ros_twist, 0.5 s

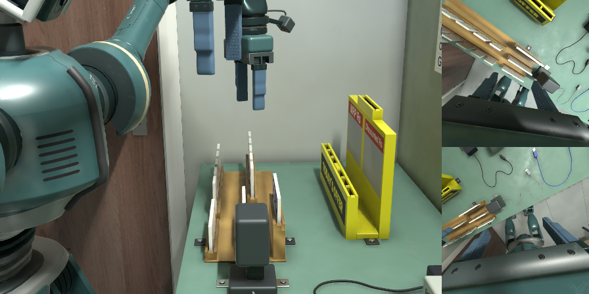R 352 -7 398, 0 0 -100, 0 -100 0, 110. L 314 291 278, 0 0 -100, 59 -81 0, 72. Base. Camera 560 -674 495, -29 91 -30, 96 29 -3

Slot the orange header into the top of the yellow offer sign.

right_twist: {linear: {x: 0.000, y: 0.000, z: 0.000}, angular: {x: 0.00, y: 0.00, z: 0.00}}
right_gripper: {position: 0.110}
left_twist: {linear: {x: -0.004, y: -0.058, z: -0.178}, angular: {x: 0.02, y: 0.01, z: 1.80}}
left_gripper: {position: 0.030}
cmd_vel: {linear: {x: 0.000, y: 0.000}, angular: {z: 0.000}}
